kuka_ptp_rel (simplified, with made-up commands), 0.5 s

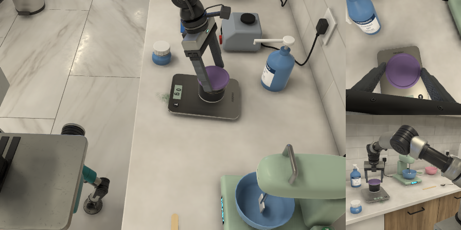R joints 134 -60 130 68 36 50 -156, 703 187 1021, 36 -13 -92, -37 -93 -1, 95. Torso joints 273. Camera 588 -508 1710, 0 62 -79, 100 3 2

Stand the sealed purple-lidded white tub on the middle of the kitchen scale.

PTP_REL {A1 -0.54, A2 -1.50, A3 0.33, A4 0.13, A5 0.06, A6 -1.32, A7 0.19}
GRIP(79.8)
